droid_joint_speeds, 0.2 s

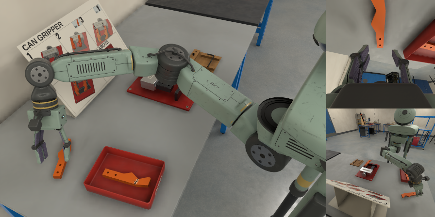R joints 9 105 -88 67 126 -87 114, 720 357 72, -26 34 -91, -80 -60 1, 61. Torso joints 590. Base. Camera 185 507 712, 44 -55 -71, -79 -62 -2

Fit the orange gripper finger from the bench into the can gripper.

[0.01, -0.05, -0.02, 0.04, -0.04, 0.05, 0.00, 0.57, 0.000, 0.000, 0.000, 0.00]
